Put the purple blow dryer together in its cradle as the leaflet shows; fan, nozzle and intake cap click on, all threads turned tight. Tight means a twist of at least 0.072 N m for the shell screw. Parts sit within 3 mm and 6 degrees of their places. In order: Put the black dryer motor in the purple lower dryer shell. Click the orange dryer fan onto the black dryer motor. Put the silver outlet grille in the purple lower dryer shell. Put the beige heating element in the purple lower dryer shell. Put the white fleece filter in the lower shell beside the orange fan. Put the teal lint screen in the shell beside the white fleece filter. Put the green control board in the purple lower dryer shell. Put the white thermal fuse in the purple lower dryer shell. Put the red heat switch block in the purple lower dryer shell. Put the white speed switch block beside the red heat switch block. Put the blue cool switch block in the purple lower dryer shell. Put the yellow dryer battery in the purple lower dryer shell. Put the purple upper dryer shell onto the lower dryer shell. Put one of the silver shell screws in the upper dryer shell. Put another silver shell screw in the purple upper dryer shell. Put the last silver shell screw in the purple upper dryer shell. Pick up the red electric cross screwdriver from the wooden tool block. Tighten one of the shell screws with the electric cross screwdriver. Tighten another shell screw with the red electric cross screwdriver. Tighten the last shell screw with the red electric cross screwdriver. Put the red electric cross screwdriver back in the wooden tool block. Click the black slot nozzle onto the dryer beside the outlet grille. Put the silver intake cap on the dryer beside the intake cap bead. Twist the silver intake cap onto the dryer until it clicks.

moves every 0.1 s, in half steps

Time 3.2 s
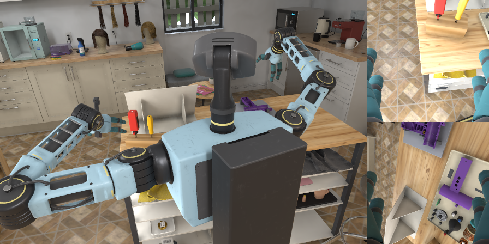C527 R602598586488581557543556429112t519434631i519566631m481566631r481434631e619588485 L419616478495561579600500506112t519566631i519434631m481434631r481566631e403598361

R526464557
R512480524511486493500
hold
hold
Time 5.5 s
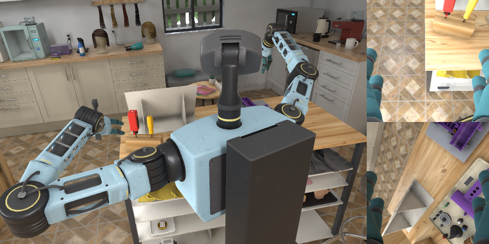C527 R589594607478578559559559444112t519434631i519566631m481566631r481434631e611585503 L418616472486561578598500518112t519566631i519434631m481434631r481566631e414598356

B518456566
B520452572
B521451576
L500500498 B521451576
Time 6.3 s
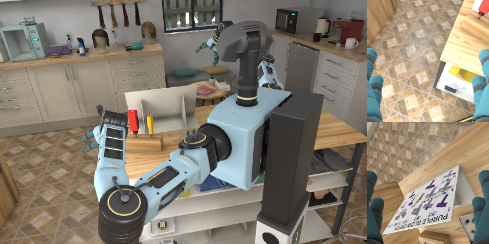C527 R525595648457578545576558472112t519434631i519566631m481566631r481434631e586585562 L423616457456561566583500556112t519566631i519434631m481434631r481566631e465598347

B510475538
B506483525
B502492512
hold
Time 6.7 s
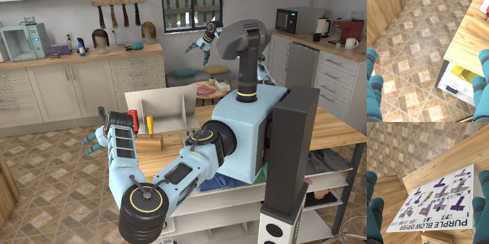C527 R514595652454578542578558477112t519434631i519566631m481566631r481434631e579585572 L424616454452561563579500561112t519566631i519434631m481434631r481566631e476598348

hold
hold
hold
hold
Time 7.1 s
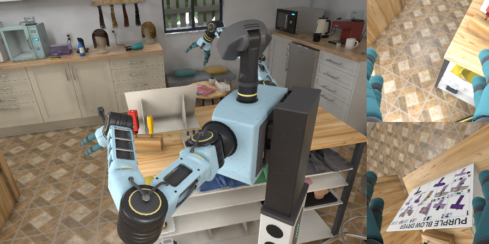C527 R514595651454578542578559477112t519434631i519566631m481566631r481434631e579585572 L423616454452561563579500561112t519566631i519434631m481434631r481566631e475598348

hold
hold
hold
hold
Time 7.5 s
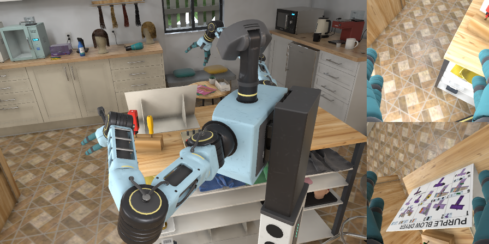C527 R514594651454578542578559477112t519434631i519566631m481566631r481434631e579585572 L424616454452561563579500561112t519566631i519434631m481434631r481566631e475598348

hold
R506500502
R511502504
R511502504499502502500
hold
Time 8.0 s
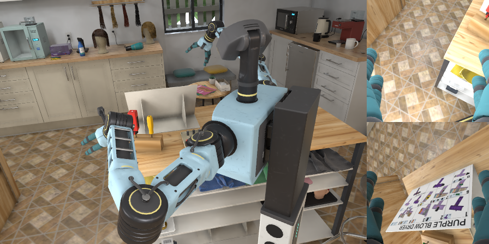C527 R515595652454578542578559477112t519434631i519566631m481566631r481434631e579586572 L424616454452561563579500561112t519566631i519434631m481434631r481566631e475598348

hold
R503498499500500500500
hold
R501498496
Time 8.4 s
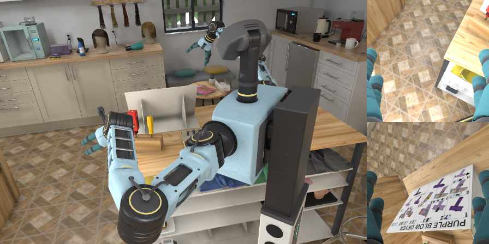C527 R515595652454578542577559476112t519434631i519566631m481566631r481434631e579586572 L424616454452561563579500561112t519566631i519434631m481434631r481566631e475598348

R516512480497496497500t500512500i500488500m500488500r500512500
R542538449493490491500
R567562420488486487500t500511500i500489500m500489500r500511500
R583576400483482483500t500510499i500490499m500490499r500510499
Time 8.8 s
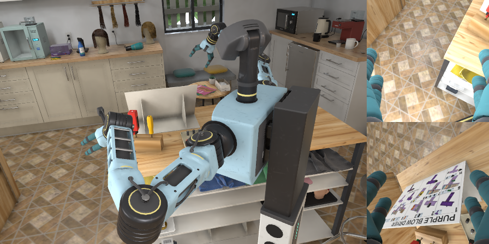C527 R520600646455581539580555477093t519446631i519555632m481555632r481445632e588589571 L423616454452561563579500561112t519566631i519434631m481434631r481566631e475598348

R588582392482480481500t500511500i500489500m500489500r500511500
R587582391480478480500t500510500i500489500m500489500r500511500
R585584390478478479500t500504500i500493500m500493500r500507500
R587584391478478479500t500515499i500477498m500477498r500523498
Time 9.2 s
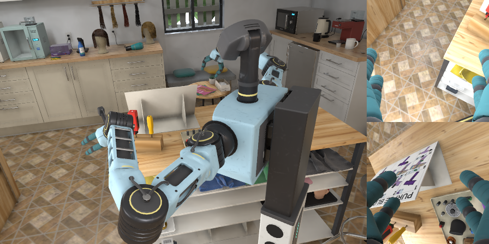C527 R534613629460588527587545482070t519457631i519543631m481543631r481457631e606597567 L424616454452561563579500561112t519566631i519434631m481434631r481566631e475598348

R587584389478478479500t500505500i500493500m500494500r500506500
R589584390478478479500t500499500i500502500m500502500r500498500
R589584390478478479500e574532444
R587584391478478479500e568530442
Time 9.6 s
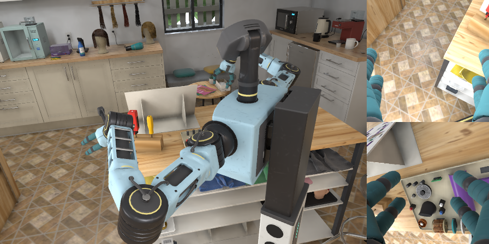C527 R548627612468594513593533488062t519460631i519538631m481538631r481462631e620602559 L424616454452561563579500561112t519566631i519434631m481434631r481566631e475598348

R587584391478478479500e566532437
R585584390478478479500e560530435
R587584391478478479500
R587584391478478479500
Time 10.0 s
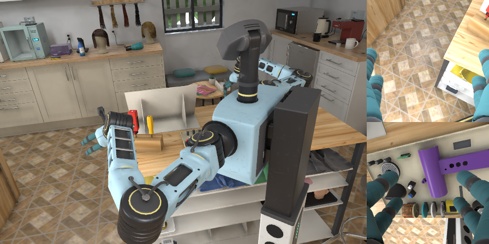C527 R561641595478598500598522496065t519459631i519541631m481541631r481459631e630607548 L424616454452561563579500561112t519566631i519434631m481434631r481566631e475598348

R587584391478480479500
R587584391479480482500e547512417
R585584390479480482500e544510414
R585584390480478480500e540502414
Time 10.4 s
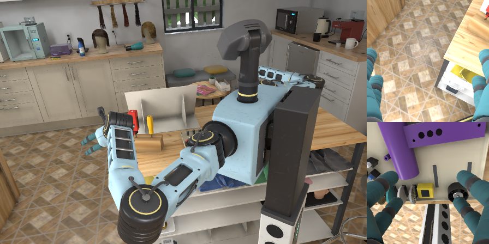C527 R575655577489599487599511505065t519459631i519541631m481541631r481459631e638609534 L424616454452561563579500561112t519566631i519434631m481434631r481566631e475598348

R584584392480478480500e533478421
R581582395480480480500e529462427
R568580414484484486500e517458447
R544576444489490490500e510472472
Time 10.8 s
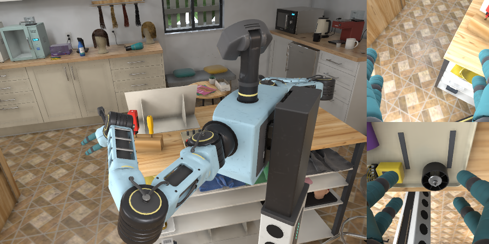C527 R588668561502597477599502515065t519459631i519541631m481541631r481459631e643605522 L424616454452561563579500561112t519566631i519434631m481434631r481566631e475598348

R523562472e502488494
R510538489e499496502
R503518497e499502502
hold
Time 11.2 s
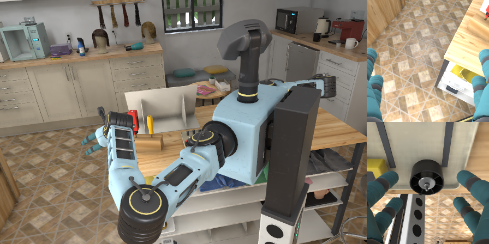C527 R591676557504597474598500517065t519459631i519541631m481541631r481459631e643604522 L424616454452561563579500561112t519566631i519434631m481434631r481566631e475598348

hold
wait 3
R500500500
R499502502
hold
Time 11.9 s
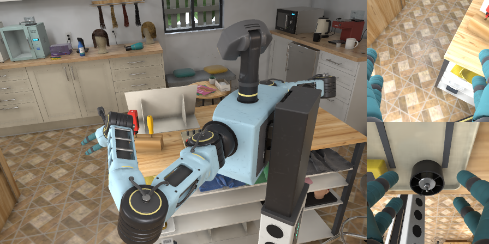C527 R591677557504597474598500517065t519459631i519541631m481541631r481459631e643604522 L424616454452561563579500561112t519566631i519434631m481434631r481566631e475598348

hold
hold
hold
R500512500
R500526500
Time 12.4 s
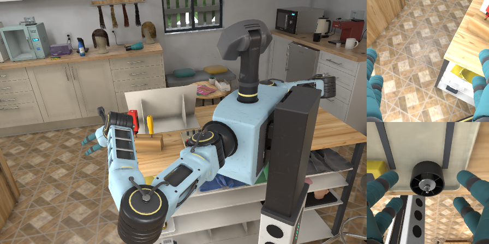C527 R591677558504597474598500517065t519459631i519541631m481541631r481459631e643604522 L424616454452561563579500561112t519566631i519434631m481434631r481566631e475598348

R500538500
R498544499
R500546500
R500544500e495510513
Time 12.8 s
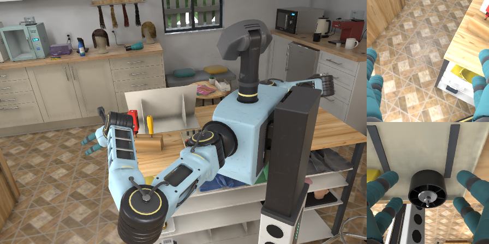C527 R591684558505597474598500517065t519459631i519541631m481541631r481459631e642604525 L424616454452561563579500561112t519566631i519434631m481434631r481566631e475598348

R501536498
R500526500502498501500
hold
R500506500
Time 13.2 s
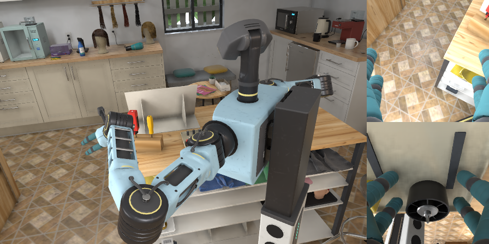C527 R591689558505597474598500518065t519459631i519541631m481541631r481459631e642606527 L424616454452561563579500561112t519566631i519434631m481434631r481566631e475597348

hold
hold
hold
Rm500488500r500512500
hold
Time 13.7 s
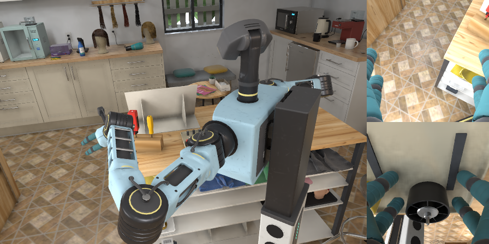C527 R591689558505597475598500518065t519459631i519541631m481536632r481464632e642606527 L424616454452561563579500561112t519566631i519434631m481434631r481566631e475597348

hold
Rm500493499r500509499
Rm500489498r500512498
Rm500484497
Rm500482497r500512498
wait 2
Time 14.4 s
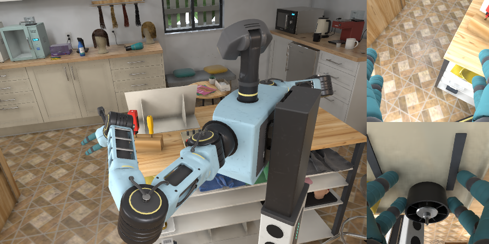C527 R591689558505597475598500518065t519459631i519541631m481531632r481466632e642606526 L424616454452561563579500561112t519566631i519434631m481434631r481566631e475597348

R501494498m500482496
R501486498
R501474498
R500464500
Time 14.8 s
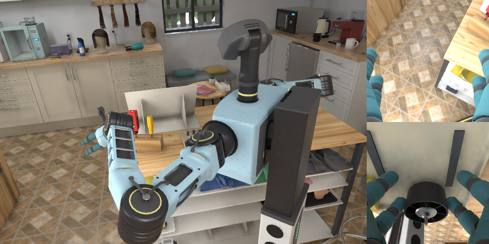C527 R591687558504597475598500518065t519459631i519541631m481531631r481465632e642605526 L424616454452561563579500561112t519566631i519434631m481434631r481566631e475597348

R500456500
R500452500e506498483
R500464500
hold
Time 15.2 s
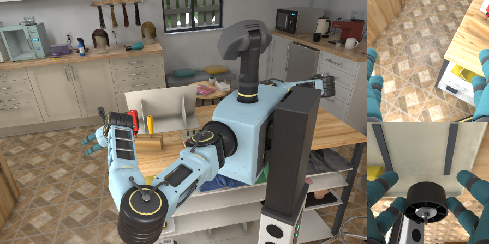C527 R591680558504597475598500518065t519459631i519541631m481530631r481465632e643604523 L424616454452561563579500561112t519566631i519434631m481434631r481566631e475598348

hold
hold
hold
R520486522514516486500
R537474545529532474500
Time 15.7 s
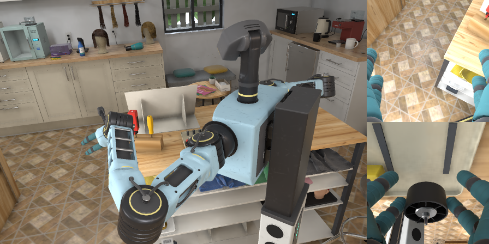C527 R591679558505597476599499517065t519459631i519541631m481530631r481465632e643604523 L424616454452561563579500561112t519566631i519434631m481434631r481566631e475598348

R551464565541544464500e500486494
R554462573544548461500e499490504
R555462576547550460500e497490514
R557462576547550458500e494492523
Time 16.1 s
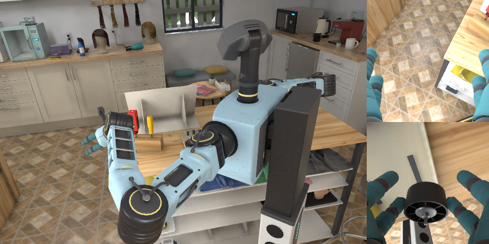C527 R600674570522598495597478489066t519459631i519541631m481530631r481464632e643602523 L424616454452561563579500561112t519566631i519434631m481434631r481566631e475598348

R557462578547550458500
R557460578547550458500
R555460577547550458500
R555462577548550456500e481496553
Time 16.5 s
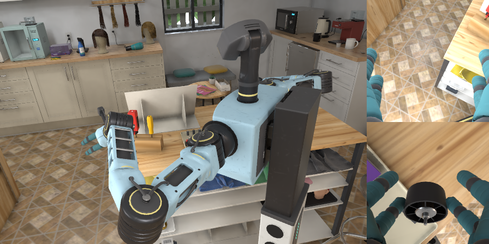C527 R610668583544589509582464456066t519459631i519541631m481530631r481464632e641600529 L424616454452561563579500561112t519566631i519434631m481434631r481566631e475598348

R555462577548550456500e470488564
R554462579548550456500e467480567
R556462580547550458500e459470572
R556462580547550458500e452472574
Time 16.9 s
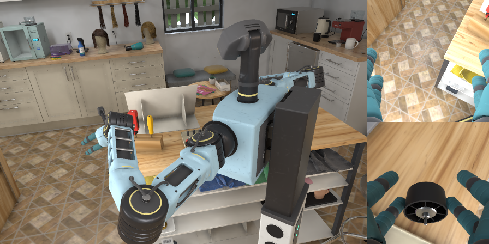C527 R619661595567573514557462427066t519459631i519541631m481530631r481464632e636598539 L424616454452561563579500561112t519566631i519434631m481434631r481566631e475598348

R556464580548550456500e447482574
R554464579548548456500
R554464579548548456500
R556464580547548458500
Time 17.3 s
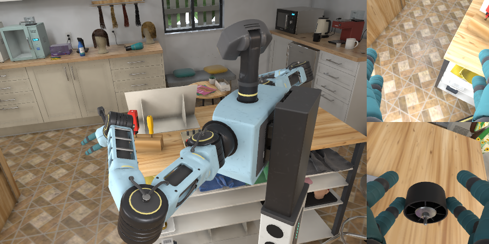C527 R629655608585552509525474407066t519459631i519541631m481530631r481464632e628596550 L424616454452561563579500561112t519566631i519434631m481434631r481566631e475598348

R556464580547548458500
R555464576547546460500
R540474553534532470500
R522484527519518482500
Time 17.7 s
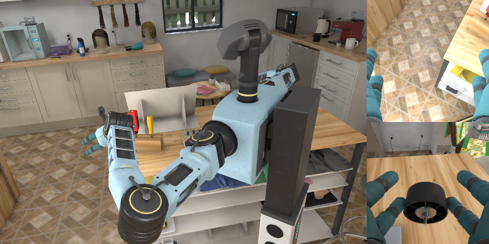C527 R638650621595532495496495400066t519459631i519541631m481530631r481464632e617601560 L424616454452561563579500561112t519566631i519434631m481434631r481566631e475598348

hold
hold
hold
hold
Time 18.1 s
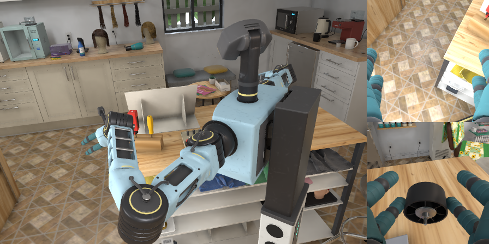C527 R639649622595529493493498400066t519459631i519541631m481530631r481464632e615602562 L424616454452561563579500561112t519566631i519434631m481434631r481566631e475598348

B499499505
B496495518
B492489536
B488485551
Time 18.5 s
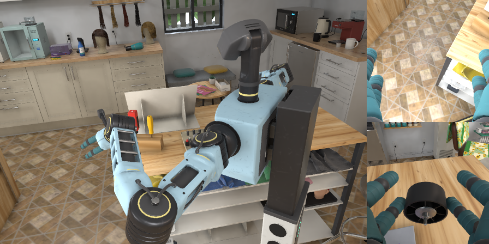C527 R631649626596529499499499400066t519459631i519541631m481530631r481464632e612602565 L425617447449561560576500565112t519566631i519434631m481434631r481566631e483598345

B486483559
B486483560
B488484553
B491488539
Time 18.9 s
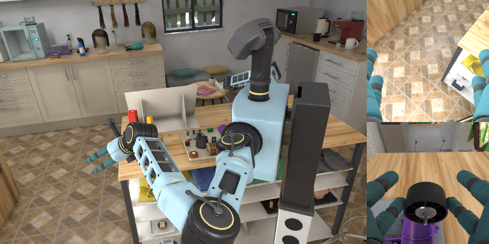C527 R609649639595529515516499401066t519459631i519541631m481530631r481464632e599602576 L437616428439561551564500577112t519566631i519434631m481434631r481566631e510598337

B495494520
hold
hold
hold
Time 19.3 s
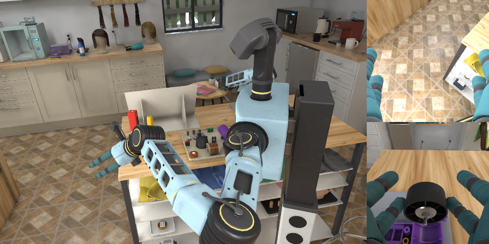C527 R604649642594529518519499402066t519459631i519541631m481530631r481464632e597602578 L439616424437561549561500579112t519566631i519434631m481434631r481566631e516598335

hold
hold
R503498499
hold
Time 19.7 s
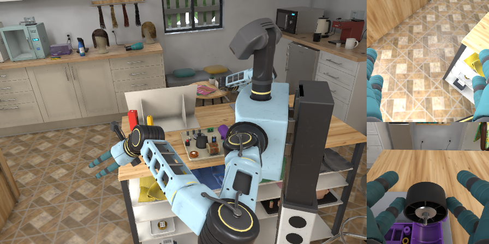C527 R604649642594529518519498402066t519459631i519541631m481530631r481464632e597602578 L439616425437561549561500579112t519566631i519434631m481434631r481566631e516598336

hold
hold
hold
R505532496
R506562495
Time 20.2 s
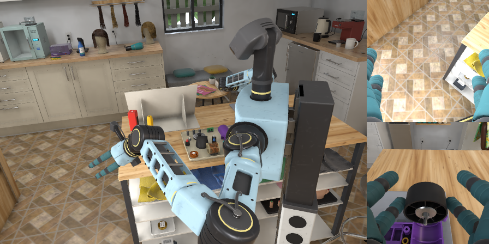C527 R604651642594529518519499402066t519459631i519541631m481530631r481464632e596602578 L439616425437561549561500579112t519566631i519434631m481434631r481566631e516598336

R506576495
R503568495502500501500
R502554497
R501546496
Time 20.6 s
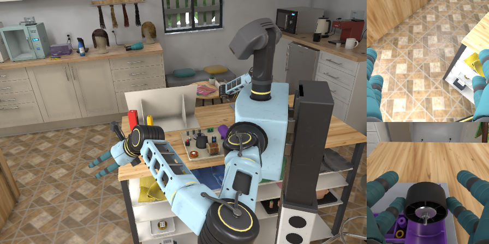C527 R605662641594528518519499402066t519459631i519541631m481530631r481464632e592606579 L439616425437561549561500579112t519566631i519434631m481434631r481566631e516598336

R502542497
R501540496
R502528497
R499516497
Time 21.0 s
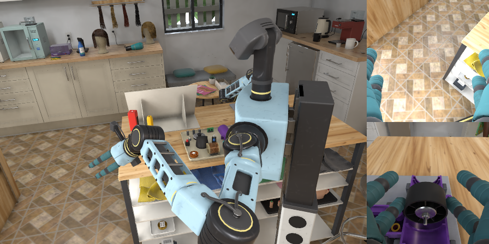C527 R605668641594529518519499402066t519459631i519541631m481530631r481464632e588608580 L439616425437561549561500579112t519566631i519434631m481434631r481566631e516598336

R501504498
hold
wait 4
R501496496
hold
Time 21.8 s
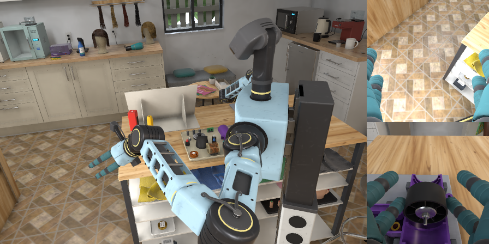C527 R605669641594529518519499402066t519459631i519541631m481530631r481464632e588608580 L439616425437561549561500579112t519566631i519434631m481434631r481566631e516598336

hold
R502498497
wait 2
R501500498501502498500
R501504498501502496500
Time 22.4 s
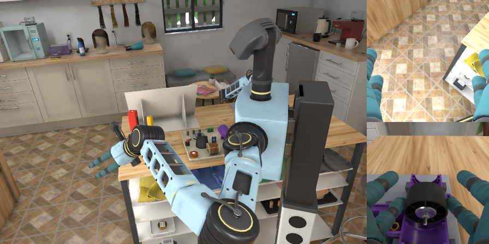C527 R605669641594529518519499402066t519459631i519541631m481530631r481464632e588608580 L439616425437561549561500579112t519566631i519434631m481434631r481566631e516598336

R500506500502500494500
R498508499503500492500
R500506500
R501506498
